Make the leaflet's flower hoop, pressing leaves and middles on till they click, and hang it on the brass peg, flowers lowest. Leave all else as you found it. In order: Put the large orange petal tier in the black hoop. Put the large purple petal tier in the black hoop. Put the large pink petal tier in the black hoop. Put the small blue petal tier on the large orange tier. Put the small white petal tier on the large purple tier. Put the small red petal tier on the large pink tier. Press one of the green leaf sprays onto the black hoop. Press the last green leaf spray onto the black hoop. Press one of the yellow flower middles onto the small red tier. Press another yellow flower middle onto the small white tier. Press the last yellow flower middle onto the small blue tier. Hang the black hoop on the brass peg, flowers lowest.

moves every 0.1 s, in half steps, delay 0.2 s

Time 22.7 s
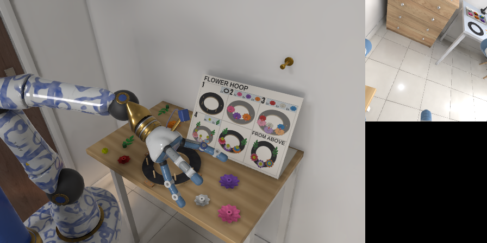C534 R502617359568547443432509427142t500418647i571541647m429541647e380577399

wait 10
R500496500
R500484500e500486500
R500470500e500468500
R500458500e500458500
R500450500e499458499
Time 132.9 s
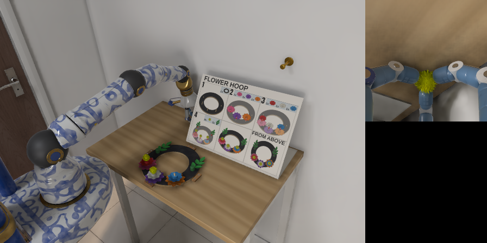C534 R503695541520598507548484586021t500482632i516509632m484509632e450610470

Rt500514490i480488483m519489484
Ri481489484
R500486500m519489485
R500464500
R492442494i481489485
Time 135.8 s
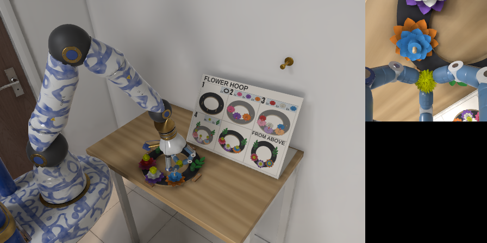C534 R487681438517598507548486586021t500482632i516509632m484509632e434555409

hold
hold
R482502500
R467506499
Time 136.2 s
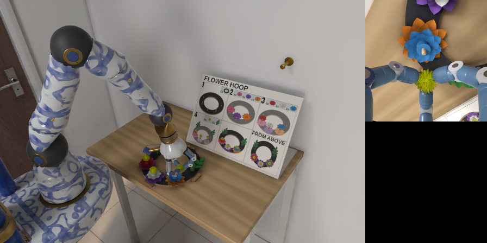C534 R487681437517598506548486586021t500482632i516509632m484509632e434555409

R470510498
R480514499
R491516500
R498516499
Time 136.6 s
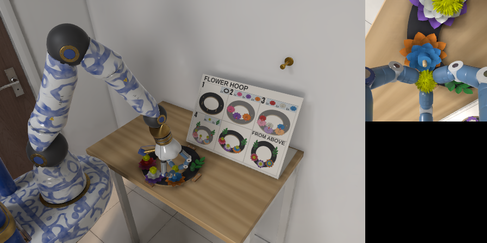C534 R481683437517598506548486586021t500482632i516509632m484509632e433554411

R500518500
R500518500
R500518500
R498520499t500515491i480487484m519487484
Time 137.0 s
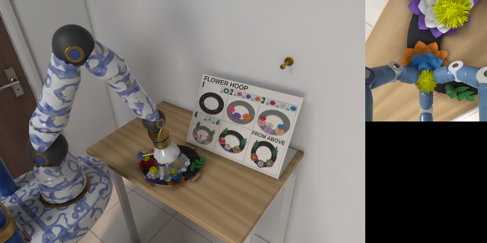C534 R481687437517598507548486586021t500482631i516509632m484509631e435555412

R498520499t500516490i478487481m521488482
R500516500
R500508500
R500500500m522487483
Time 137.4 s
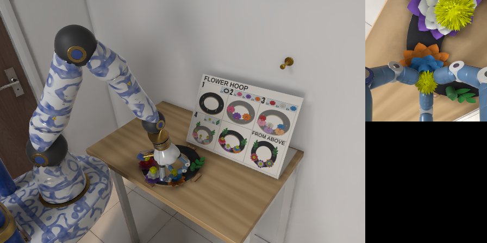C534 R481687437518598507548485586021t500482630i516510631m484510631e436555413

R500498500
hold
hold
R500496500
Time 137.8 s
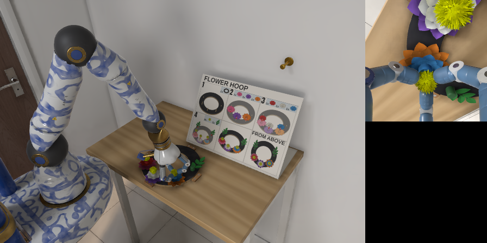C534 R481687437517598506548486586021t500482631i516509632m484510631e435555412

R500492500
R500492500
hold
Ri478488481m520488482
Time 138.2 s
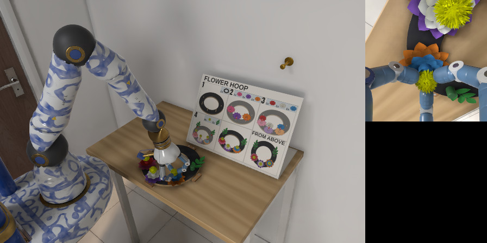C534 R481686437517598506549486586021t500482631i516509632m484510632e434555412

hold
Rt500511493i483491487m516490488
R500504500t500504498i494496497m506496497
R500506500t500499500i500500501m500500501
Rt500498500i501501500m499501500
R500494500i502501500m498501500
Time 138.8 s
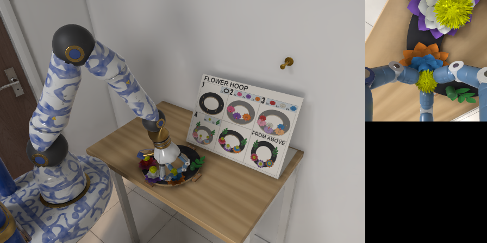C534 R481686437517598506548486586021t500482631i516509632m484510632e435555412

R500474500t500498499i502501499m498502499
R505454503502502501500t500495500i505503500m495503500
R524438506506508501500t500489502i510506500m490505500
R545430512512516502500t500487506i513508507m486507507e478492464
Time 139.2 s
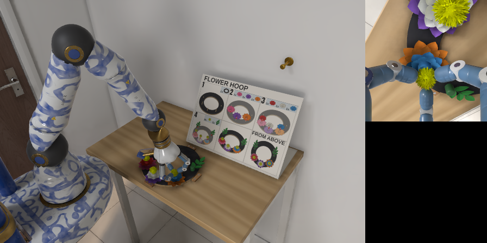C534 R481683437517598506549486586026t500479631i518510632m482511632e431553410

R565440518519522503500t500484512i516509513m486507512
R577456520521526504500t500481513i513508511m484509513
R583466523521528504500t500480510i516509508m483510509
R583468523521530502500t500482504i516509503m483510504
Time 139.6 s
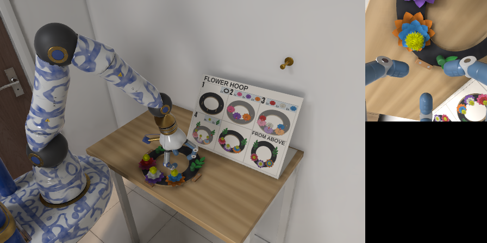C534 R489671440517598512558480579054t500466637i531518639m470517638e429552405

R581466522523530503500t500483501i518510502m483510501
R581466522523530503500t500481499i517510500m484510500
R581466522521530502500t500482500i517510500m484509500
R581466522521528502500t500484500i516510499m484509499
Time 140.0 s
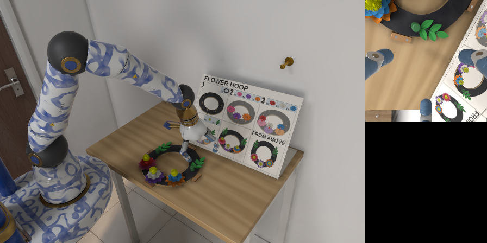C534 R509662445518595525576470558105t500440647i553530647m447530647e438558401

R581466522522528500500t500491501
R581468522522530500500t500492500i505503500
R581466522521530502500
R581466522521530502500t500497499
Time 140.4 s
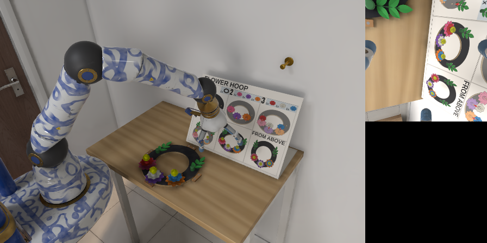C534 R525656450522591534586465538142t500422647i570540646m431540646e444562400

R581468522521530499500
R580466524521528499500
R580466524521530502500
R581468522521530502500
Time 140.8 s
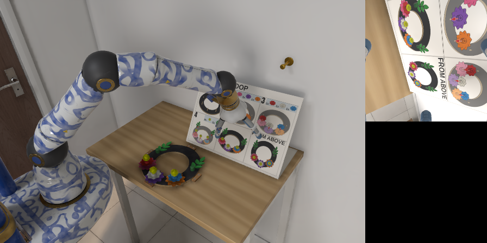C534 R545647455530585543592463510142t500418647i571541647m429541646e454571403

R578468523521528499500
R572470522518526500500
R557476516515522501500
R541484512512516499500
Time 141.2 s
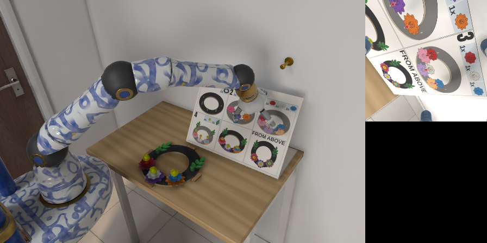C534 R562640460537579549593466485142t500418647i571541647m429541646e462580408

R520492506
R505496503
R500498500501502498500
hold
